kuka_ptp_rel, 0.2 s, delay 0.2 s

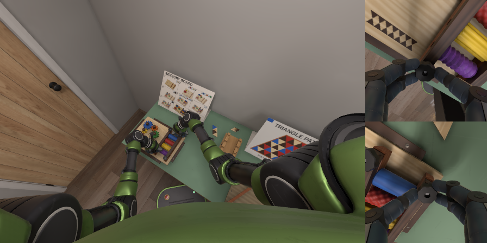R joints -12 10 67 40 -71 94, 507 -62 82, -1 -1 -100, -6 -100 1, 20, tips 0 -19 144, 12 17 145, -12 19 146. L joints -4 -3 83 39 -86 78, 420 129 81, 1 1 -100, -20 -98 -1, 19, tips 0 19 144, 12 -17 145, -12 -17 145. Torso joints 837. Base. Camera 99 -10 1024, 48 -8 -88, -16 -99 0

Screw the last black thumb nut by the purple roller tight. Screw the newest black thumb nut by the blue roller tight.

R: PTP_REL {A1 -1.94, A2 -1.49, A3 2.08, A4 -10.21, A5 5.59, A6 18.53}
R: GRIP(4.5)
R: SET_thumb({thumb_x 0.0, thumb_y -2.7, thumb_z 1.4})
R: SET_index({index_x 0.0, index_y 2.3, index_z 0.9})
R: SET_middle({middle_x 0.0, middle_y 3.2, middle_z 1.3})
L: PTP_REL {A1 -1.55, A2 1.58, A3 -1.51, A4 -5.15, A5 -5.15, A6 -10.19}
L: GRIP(4.0)
L: SET_thumb({thumb_x 0.0, thumb_y 5.3, thumb_z 2.4})
L: SET_index({index_x 0.0, index_y -3.3, index_z 1.3})
L: SET_middle({middle_x 0.0, middle_y -4.3, middle_z 1.9})
